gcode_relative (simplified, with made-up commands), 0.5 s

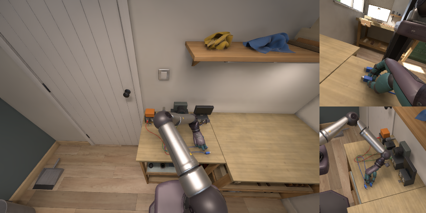R 414 -170 20, -17 -41 -90, -98 3 17, 6, tips 16 35 124, 24 57 126, 6 56 126, -10 41 59, -21 40 53. Base. Camera 26 156 801, 73 2 -69, 3 -100 0

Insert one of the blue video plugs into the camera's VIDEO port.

G91 G1 X0.6 Y0.1 Z11.7 A1.4 B-1.4 C1.6 S0.0
M100 (ring) 0.1 0.1 -1.5
M100 (little) -0.7 1.8 -2.2
